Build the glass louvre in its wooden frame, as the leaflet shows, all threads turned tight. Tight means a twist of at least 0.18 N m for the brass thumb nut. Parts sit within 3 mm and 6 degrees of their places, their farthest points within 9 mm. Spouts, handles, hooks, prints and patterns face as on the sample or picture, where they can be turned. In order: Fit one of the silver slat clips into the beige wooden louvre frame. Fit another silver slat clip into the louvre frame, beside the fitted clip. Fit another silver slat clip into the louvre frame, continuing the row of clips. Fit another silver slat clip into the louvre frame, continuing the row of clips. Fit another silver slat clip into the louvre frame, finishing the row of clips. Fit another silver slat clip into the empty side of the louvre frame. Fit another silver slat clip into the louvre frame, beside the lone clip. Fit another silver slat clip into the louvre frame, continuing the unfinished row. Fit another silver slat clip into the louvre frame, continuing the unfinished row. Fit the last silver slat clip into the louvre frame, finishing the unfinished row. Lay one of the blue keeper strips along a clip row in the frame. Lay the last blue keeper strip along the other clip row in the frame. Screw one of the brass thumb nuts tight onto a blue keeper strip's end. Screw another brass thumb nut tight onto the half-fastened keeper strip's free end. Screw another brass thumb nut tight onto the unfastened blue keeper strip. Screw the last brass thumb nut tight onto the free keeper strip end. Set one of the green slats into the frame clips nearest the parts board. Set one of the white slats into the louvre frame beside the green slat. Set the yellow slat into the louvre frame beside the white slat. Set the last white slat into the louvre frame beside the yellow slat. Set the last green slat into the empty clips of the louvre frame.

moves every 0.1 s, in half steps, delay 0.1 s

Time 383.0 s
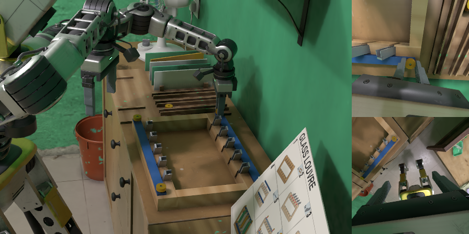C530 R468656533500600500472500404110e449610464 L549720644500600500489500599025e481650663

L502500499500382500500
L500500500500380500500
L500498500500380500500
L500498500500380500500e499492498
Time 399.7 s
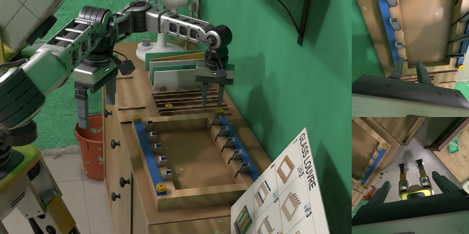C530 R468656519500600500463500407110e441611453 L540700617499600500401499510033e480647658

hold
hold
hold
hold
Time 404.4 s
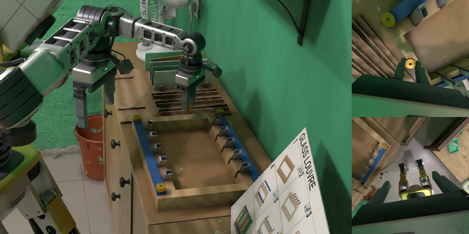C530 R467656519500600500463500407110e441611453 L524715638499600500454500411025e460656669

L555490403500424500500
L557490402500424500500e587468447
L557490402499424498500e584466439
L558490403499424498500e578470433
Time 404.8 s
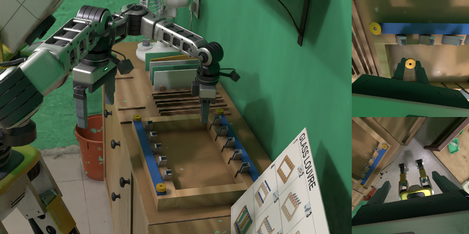C530 R467656519500600500463500407110e441611453 L536713617499600501508501400025e479650659

L556492405500424500500e576474423
L557492402500422500500
L557490402501422497500
L555490403501424497500
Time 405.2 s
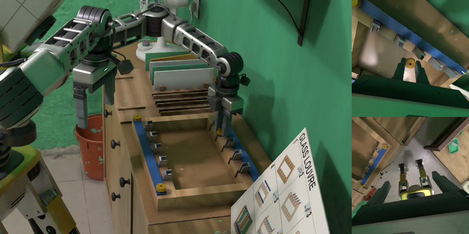C530 R467656519500600500463500407110e441611453 L548711596499600500560501420025e495644643

L555490403499426498500
L557490402500424500500
L558490403500424500500
L556492405499426498500
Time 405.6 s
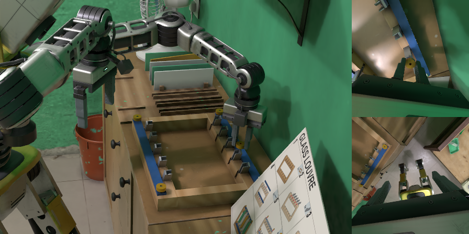C530 R467656519500600500463500407110e441611453 L560709575499600500593501464025e507643621

L552494412501432497500
L537506437501450497500
L522516464499472498500
L509518489500488500500
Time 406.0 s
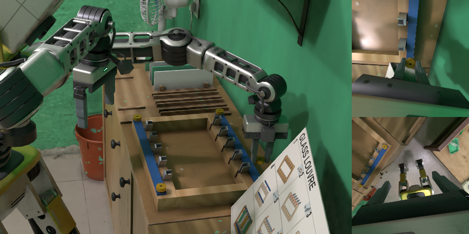C530 R467656519500600500463500407110e441611453 L570709557500600500599500511025e511646597

L503510498500496500500
L500506500
hold
hold
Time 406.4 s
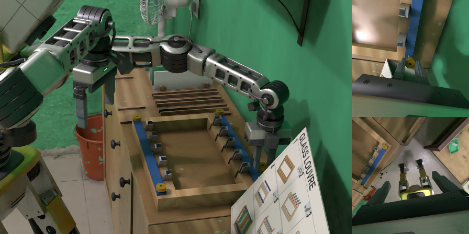C530 R467656519500600500463500407110e441611453 L572711555500600500599500516025e511648593

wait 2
L500500500
L497504499
L495508496
L495510496
L497512499
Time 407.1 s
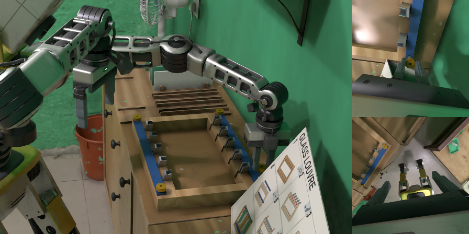C530 R467656519500600500463500407110e441611453 L571712555500600500599500516025e511648594

L498512501
L500512500
L500512500
L500512500
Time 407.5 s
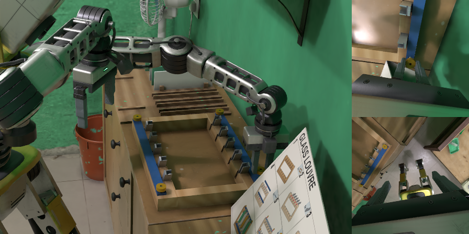C530 R467656519500600500463500407110e441611453 L571715555500600500599500516025e511649594

L500510500
L500510500
L500510500
L500510500
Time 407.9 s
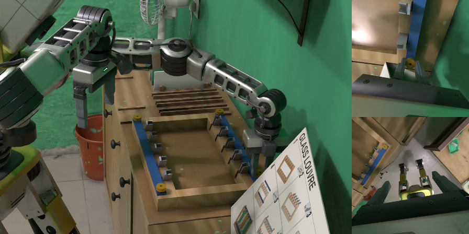C530 R467656519500600500463500407110e441611453 L571717555500600500599500516025e511651594

L500508500
L500508500
L500508500
L500510500
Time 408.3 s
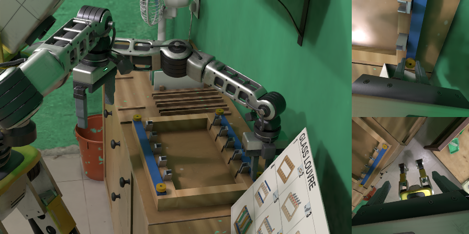C530 R467656519500600500463500407110e441611453 L571719555500600500599500516025e511652594

L500500500
hold
hold
hold
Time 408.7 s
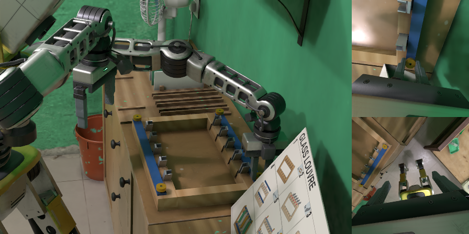C530 R467656519500600500463500407110e441611453 L571719555500600500599500516025e511652594

hold
hold
L500500500500542500500
L500500500500582500500
L500500500500600500500
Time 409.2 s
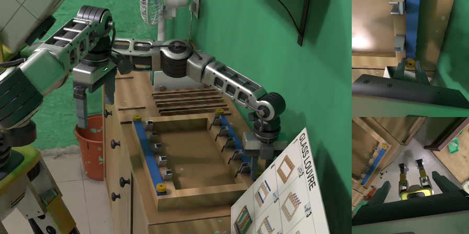C530 R467656519500600500463500407110e441611453 L570719555500600500600500496025e511652594

L500500500500602500500
L498500501500602500500
L498500501500588500500
L500500500500516500500
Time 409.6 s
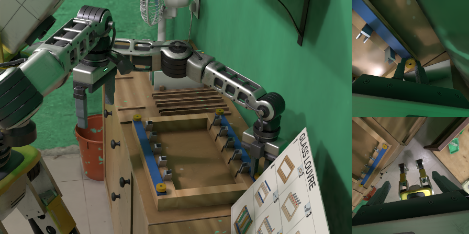C530 R467656519500600500463500407110e441611453 L570719555500600500572500430025e511652594

L501500502500438500510
L501500502500398500508
L500500500500390500500
L500500500500388500500
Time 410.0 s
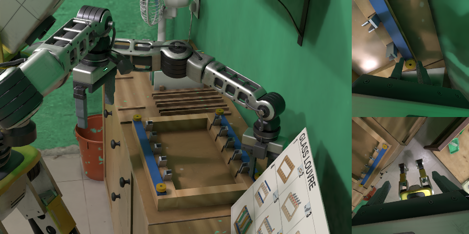C530 R467656519500600500463500407110e441611453 L571719555500600500594500466033e511653594

L500500500500388500500
L500500500500390500500
L500500500500404500500
L500500500500478500500
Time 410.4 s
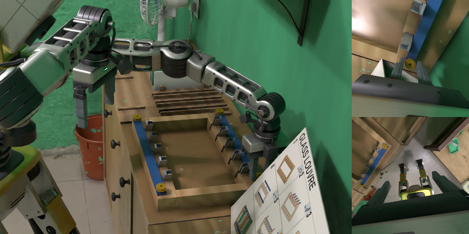C530 R467656519500600500463500407110e441611453 L571719555500600500590500544033e511652594

L500500500500560500467
L498502501500604500500
L500502500500612500500
L500502500501610502500
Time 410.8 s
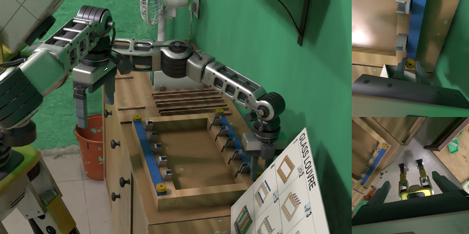C530 R467656519500600500463500407110e441611453 L571719555500600500600500504025e511652594

L500502500500610500500
L500502500500612500500
L500500500501598502500
L498500501500522500500
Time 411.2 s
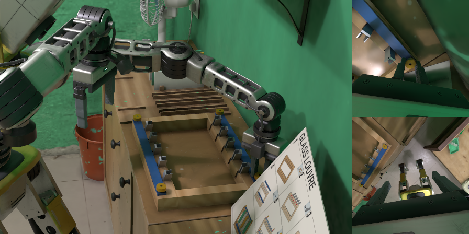C530 R467656519500600500463500407110e441611453 L571719555500600500573500431025e511653594

Re500500500 L498500501500438500510e499492498
L498500501500396500508
L502498499500388500500
L500500500500388500500
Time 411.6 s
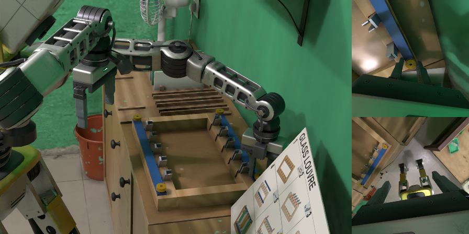C530 R467656519500600500463500407110e441611453 L570719555500600500594500466033e511652595

L500502500500390500500
L501500502500390500500
L500498500500404500500
L499500498500478500500
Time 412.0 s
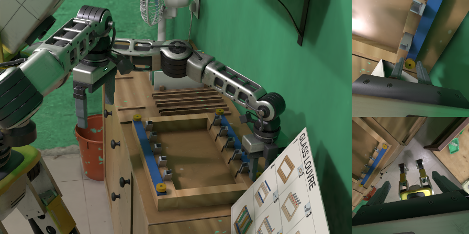C530 R467656519500600500463500407110e441611453 L571720555500600500590500544033e511652594

L500500500500560500467
L500500500500602500500
L500500500500610500500
L500500500500612500500
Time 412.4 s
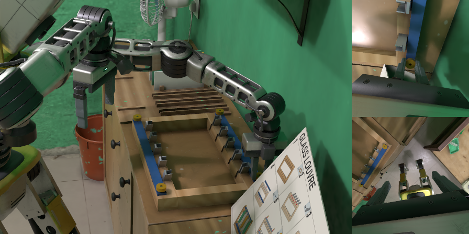C530 R467656519500600500463500407110e441611453 L571719555500600500600500505023e511652594

L500500500500612500500
L500500500500612500500
L500500500500596500500
L500500500500520500500
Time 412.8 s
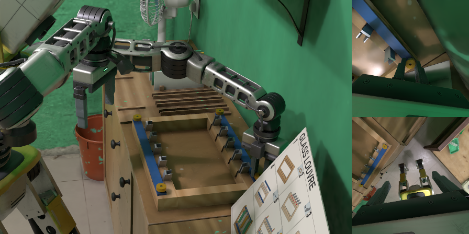C530 R467656519500600500463500407110e441611453 L571720555500600500573500431023e511653595

L498500501500440500510
L498500501500398500500
L500500500500390500500
L502500499500388500500e501492494
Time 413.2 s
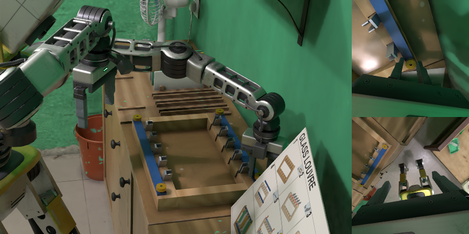C530 R467656519500600500463500407110e441611453 L570720555500600500594500466033e511653595

L500500500500388500500
L500498500500390500500
L500500500500404500500
L500500500500478500500
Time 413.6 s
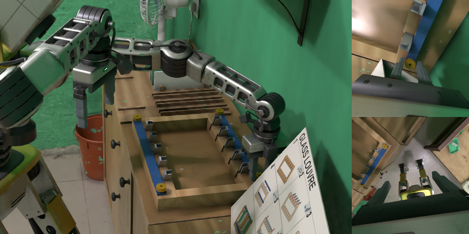C530 R467656519500600500463500407110e441611453 L571719555500600500590500544033e511652594

L500500500500560500466
L500500500500604500500
L500500500500612500500
L500500500500610500500
